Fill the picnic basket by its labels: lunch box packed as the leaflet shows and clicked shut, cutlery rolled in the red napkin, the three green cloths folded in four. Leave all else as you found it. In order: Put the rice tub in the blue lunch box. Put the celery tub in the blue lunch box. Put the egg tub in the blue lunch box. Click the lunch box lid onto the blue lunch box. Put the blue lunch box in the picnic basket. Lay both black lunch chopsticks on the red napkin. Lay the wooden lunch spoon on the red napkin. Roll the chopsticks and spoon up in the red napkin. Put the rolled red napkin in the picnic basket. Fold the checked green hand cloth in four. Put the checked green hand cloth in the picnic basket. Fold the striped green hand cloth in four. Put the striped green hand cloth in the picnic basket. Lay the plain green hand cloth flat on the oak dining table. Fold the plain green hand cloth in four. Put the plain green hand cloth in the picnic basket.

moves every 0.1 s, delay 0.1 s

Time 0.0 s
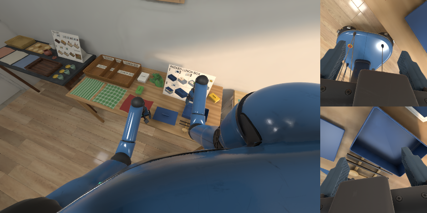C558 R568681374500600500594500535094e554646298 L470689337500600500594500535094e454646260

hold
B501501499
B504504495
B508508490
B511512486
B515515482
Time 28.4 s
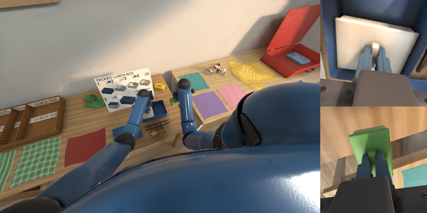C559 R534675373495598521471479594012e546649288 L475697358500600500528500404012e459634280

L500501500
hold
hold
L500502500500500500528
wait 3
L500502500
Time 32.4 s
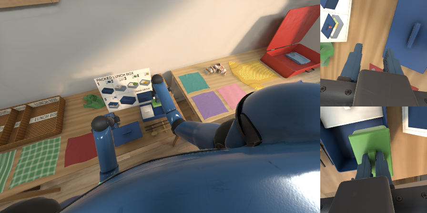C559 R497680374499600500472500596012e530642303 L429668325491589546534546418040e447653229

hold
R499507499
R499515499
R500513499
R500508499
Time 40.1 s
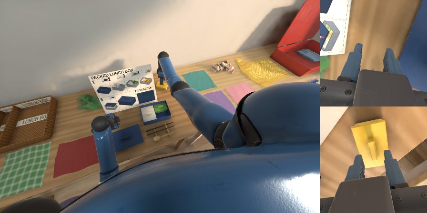C558 R507670418500600500529500596037e528607341 L429667325491589546534546418040e447652229

hold
hold
R500503500
R499507500
R498510500
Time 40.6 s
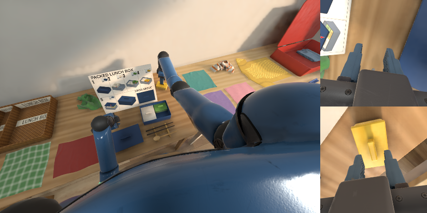C558 R507671418500600500529500596037e528606341 L429668326491589546534546418040e447653229

R498511500
R498511500
R498511500
R499509500
R499507500
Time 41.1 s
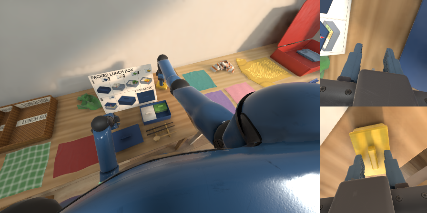C558 R506677418500600500529500596037e527604342 L429668325491589546534546418040e447653229

R499504500
hold
hold
R500501500500500500463
hold
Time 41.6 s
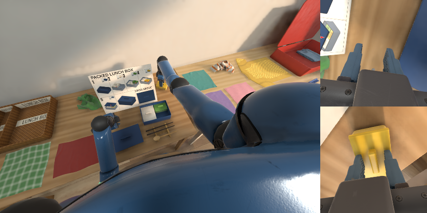C558 R505678419500600500529500596037e527603343 L429668326491589546534546418040e447653229

hold
hold
hold
hold
hold
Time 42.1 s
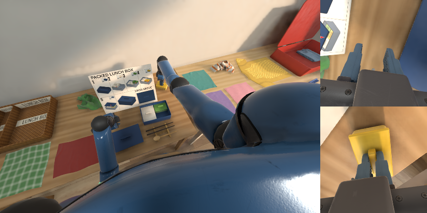C558 R505678419500600500529500596012e527602343 L429668326491589546534546418040e447653229

hold
R501499499 L500498500
R501494499e501497498 L500493500e500494500
R500487500e500486500 L501487500e500486499
R500480501e500479501 L501482500e500481499
R500475499e500482499 L500477499e500480501
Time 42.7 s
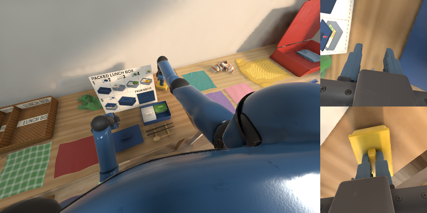C559 R506679418500600500529500596012e527602343 L429667325491589546534546418040e447651229

R500472500e500483498 L500473499e499479503
R500476500e500482499 L500476500e500480502
R500479500e500481500 L500481500e500480500
R500480500e500481500 L500481499e500480499
R500479499e500481500 L500480499e500480500
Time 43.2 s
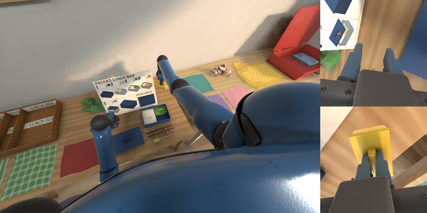C558 R506677418500600500529500596012e527603342 L429666325491589546534546418040e447651230

R500479499e500480500 L500480499e500480500
R500480500e500479500 L500480500e500480500
R500481500e500479500 L500481500e500480499
R500480500e500480500 L500481500e500480499
R500479500e500480500 L500480499e500480500
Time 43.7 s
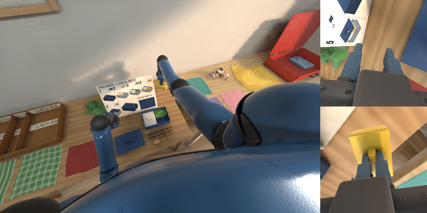C558 R506677418500600500529500596012e527604342 L429666326491589546534546418040e447652230

R500480499e500480500 L500480499e500480500
R500481499e500479500 L500482500e500480499
R500485499e500476502 L500486500e501480497
R500491500e500483502 L500492500e501487497
hold
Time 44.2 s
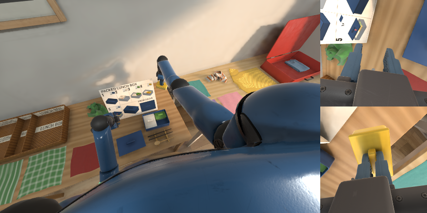C558 R506679418500600500529500596012e527603343 L429668326491589546534546418040e447652229

hold
L500498500
hold
hold
R503501490500498500500
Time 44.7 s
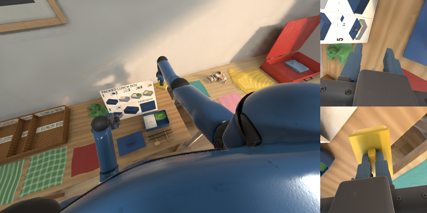C559 R506679418500600500529500596012e527603343 L429668325491589546534546418040e447652229

R506504481500496500500
R508507475500496500500
R510507471500494500500
R511508467500493500500
R511509465500493500500
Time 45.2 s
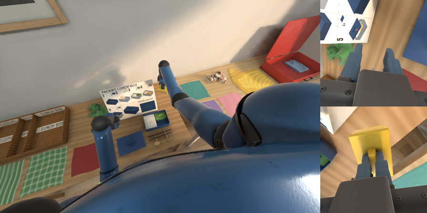C558 R509681408500600501522499597012e530622331 L429668325491589546534546418040e447653229

R511509465499492500500
R511509465499492500500
R510508466500493500500
R508508468500493500500
R505507470499494499500
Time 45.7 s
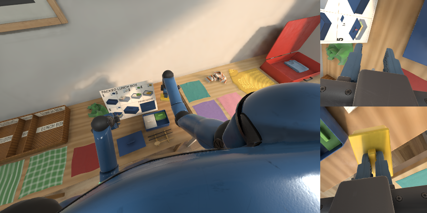C558 R516687387499600501507499600012e537640308 L429668325491589546534546418040e447653229

R501507472499494499500
R498507473500494500500
R495506472500494500500
R493506471500494500500
R491506470500493500500
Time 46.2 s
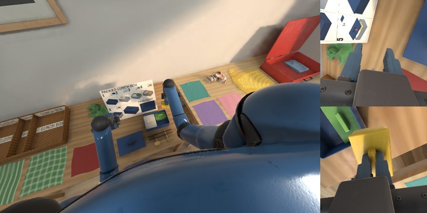C558 R515691371500600501495499600012e539647294 L429668325491589546534546418040e447652229

R491507468500493500500
R491507468500492500500
R491507468499492500500
R491506470499493500500
R491506472500493501500
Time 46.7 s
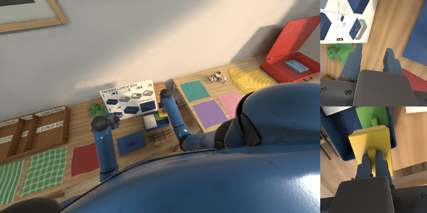C558 R510695354500600500480500598012e541651280 L429668326491589546534546418040e447653229

R492506473500494501500
R493505477500496500500
R496502487
R499500496499499500500
L500500500
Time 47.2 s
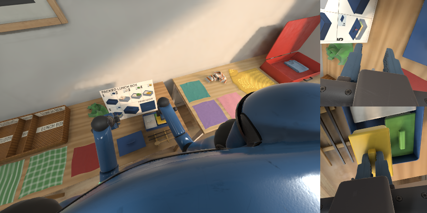C558 R506698343500600501473499596012e544652273 L429667326491589546534546418040e447653229

hold
hold
hold
hold
R500500499
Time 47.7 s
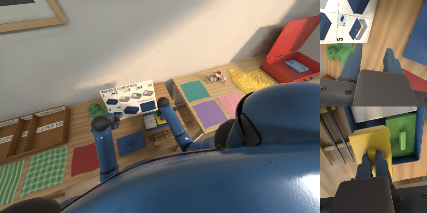C558 R507698343500600500472500596012e544652273 L429668325491589546534546418040e447653229

hold
hold
R500500500 L501502499
R501507500 L504510493497500499500
R501513500 L507520487493500499500
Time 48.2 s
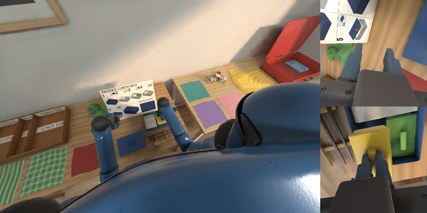C558 R507698343500600500472500596012e544652273 L429668325491589546534546418040e447653228

R500512500 L509525484491500499500
R500507500 L509527482491500498500
R500505500 L509527482491500498500
R500506500 L510528482490500498500
R500507500 L510527482490500498500
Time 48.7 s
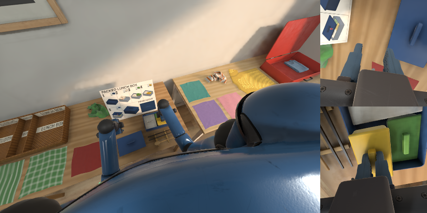C558 R507704343500600500472500596012e544652273 L433681317494595531535531412040e448652224

R500508500 L509526483491500499500
R500508500 L508524484491500499500
R500509500 L508522486492500498500
R500509500 L507519488494500498500
R500508500 L505517490496500499500
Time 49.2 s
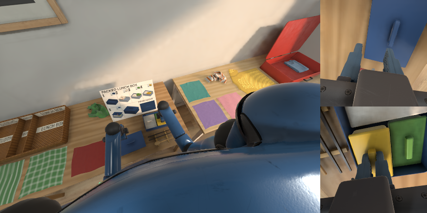C558 R507709343500600500472500596012e544652272 L438696308497599514536514408040e448652221

R500508499 L505516492496500500500
R500508500 L505516492495500499500
R500507500 L505516492495500499500
R500506500 L505516492495499499500
R500505500 L505515492495499499500
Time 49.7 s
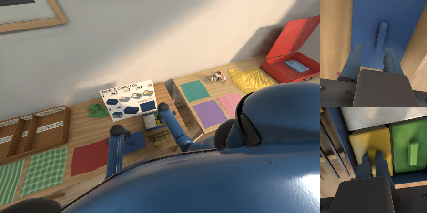C558 R507714343500600500472500596012e544652272 L442706302499600504536504407040e448652220

R500505500 L505513493496500499500
R500502500 L503507496
hold
hold
hold
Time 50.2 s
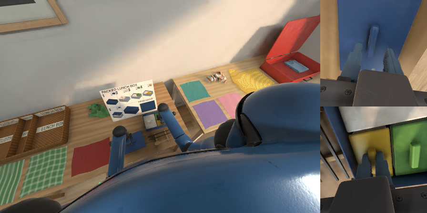C558 R507715343500600500472500596012e544652273 L443711300500600500537500407040e448652221

L500504501
L500509501
L501512501
R500502500500500500510 L501513502
R500502500500500500507 L500514502
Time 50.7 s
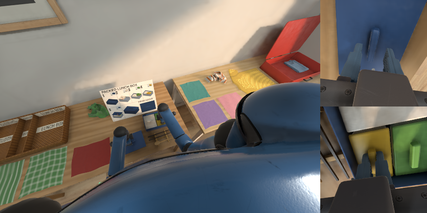C558 R507715343500600500472500596012e544652273 L443715301500600500537500407040e448652221

R500502500500500500511 L500514502500499500500
L501513501
L501510501
L500505500
hold
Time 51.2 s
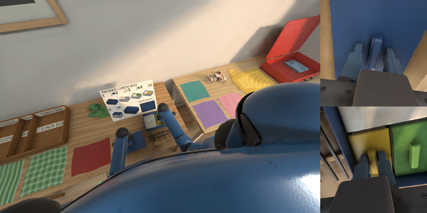C558 R507715344500600500472500596022e544652273 L444722302500600500538500407040e448652223

L500501500
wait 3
R500489499 L500501500499500500461
R501476499
R504472500 L500501500500500500500
R508475501
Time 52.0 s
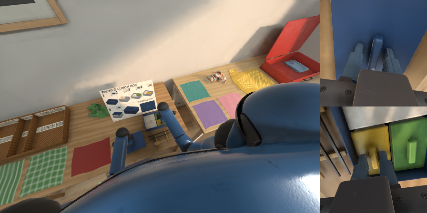C558 R507708343500600500472500596023e544652272 L444722302500600500538500407025e448652223

R515479504
R523484506500500500503
R531488507
R537490508
R540490509
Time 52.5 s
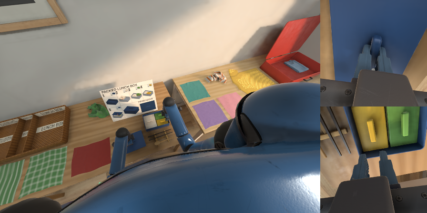C558 R519699346499600500472500596023e546652271 L444722302500600500538500407013e448652222

R542490509500501499504
R541490509
R539491509
R537491509
R532492508
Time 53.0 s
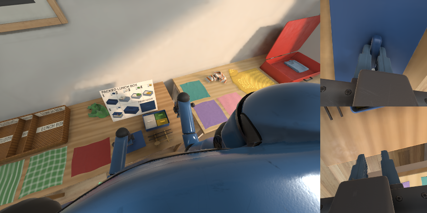C558 R540694350499600500473500596027e548652273 L444722302500600500538500407013e448652223

R519495504
R506499501
hold
hold
hold
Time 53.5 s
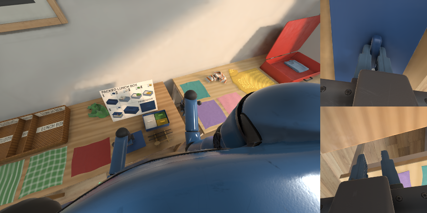C558 R549692352500600500473500596027e548652275 L444722302500600500538500407013e448652223

hold
R500500501
hold
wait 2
L499489500
L500477501
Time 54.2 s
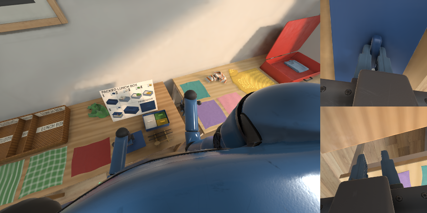C558 R549692352500600500473500596027e548652275 L443720302500600500538500407013e448652222

L502472504
L505472507
L510473513500501500500
L515475519500502500500
L519478522499502500500
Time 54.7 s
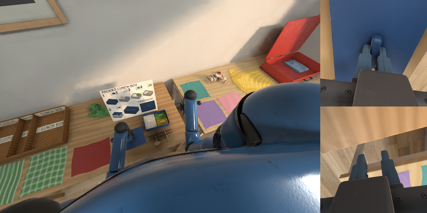C558 R549692352500600500473500596027e548652275 L448705307500600500536500407013e448653228

L522481524500502500500
L523487524
L524493523500501499500
L526497523500502499500
L528499524500502500500
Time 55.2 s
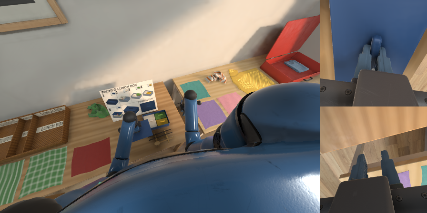C558 R549692352500600500473500596027e548652275 L459699319500600499534499406013e449652240

L531501526500502500500
L532501527
L533501528501502500500
L533501528
L531500526500502499500
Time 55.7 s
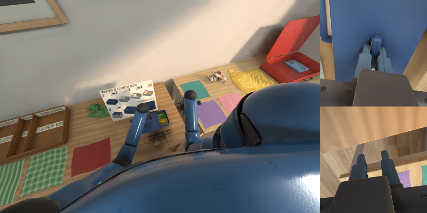C558 R549692352500600500473500596027e548652275 L477700334499600499530500405013e455647256

L529500524
L524501520500501500500
L520502516501501500500
L514503511
L508505506
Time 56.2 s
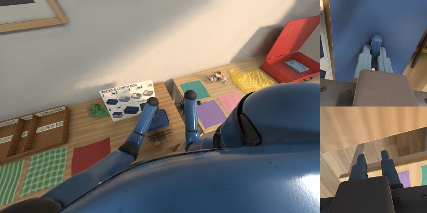C558 R549692352500600500473500596027e548652274 L491701346499600499528500404013e464639271

L504507503
L503507501
L501504500
L500501500
hold
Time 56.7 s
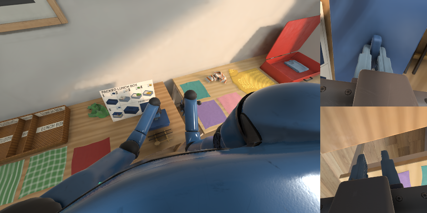C558 R549692352500600500473500596027e548652275 L493704347500600500528500404013e465638272

hold
L500502501
L499504502
L499504501
L500503500
L500504500
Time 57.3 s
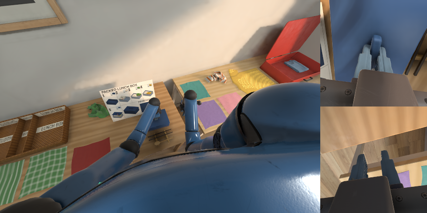C558 R549692352500600500473500596027e548652275 L492706348500600500528500404013e465638273

L500505500
L500505500
L499506499
L499505499
hold
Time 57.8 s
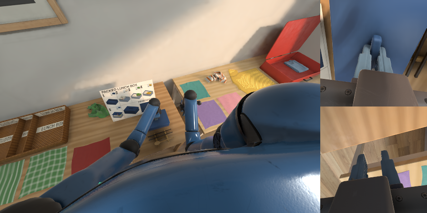C558 R549692353500600500473500596027e548652275 L493707348500600500528500404013e465638274

hold
L499506499
L499507499
L499509499
L499510499
L499512499
hold
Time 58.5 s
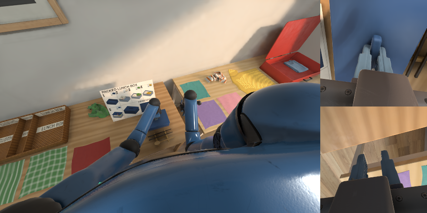C558 R549691353500600501473499596027e548652276 L493707349500600500528500404013e465637275

L498512499
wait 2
L498510499
L498507499
L499504499
L499501499
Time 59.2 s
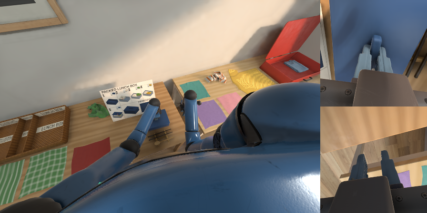C558 R549692353500600500473500596027e548652275 L493707348500600500528500404013e465638274

L499497499
L499494500
L499490500
L500488500
L500490500
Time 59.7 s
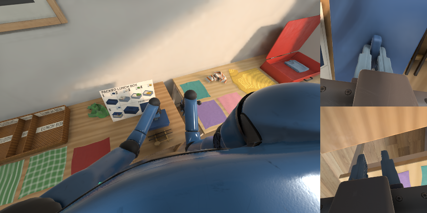C559 R549691352500600500473500596027e548652274 L492705347500600499528499404013e465638273

L501492500
L501494500
L500494500
hold
L500496500
